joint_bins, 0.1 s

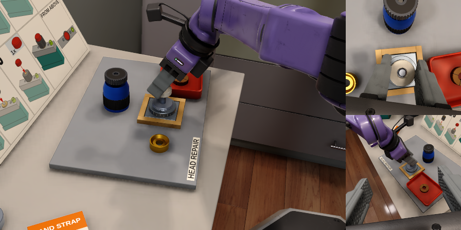R joints 142 74 68 143 98 43 1, 381 -63 310, 43 76 -50, 87 -48 2, 94. L joints 116 47 59 121 -89 -67 -96, 515 133 86, 46 -12 -88, -25 -97 0, 35. Torso joints 729. Base. Camera 415 803 570, 8 -77 -64, -99 -16 6

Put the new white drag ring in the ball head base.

128 128 128 128 128 128 128 255 128 128 128 128 128 128 128 67 128 128 128 128
